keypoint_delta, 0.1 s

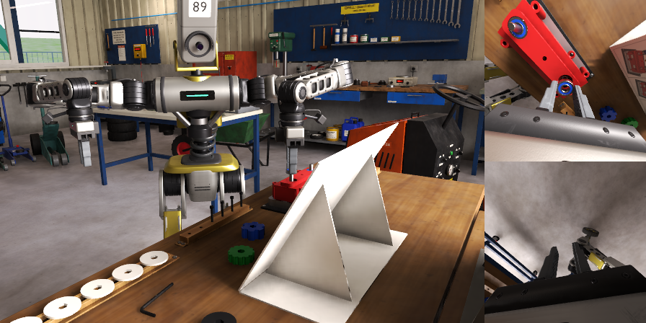R -464 280 1134, 0 100 -1, -53 1 85, 28. L 132 298 1082, 0 100 0, 4 0 -100, 31. Base. Camera 412, 0 25 97, 100 2 0

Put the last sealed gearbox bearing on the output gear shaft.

R500500500 L500503500499501531500501470 B500500500
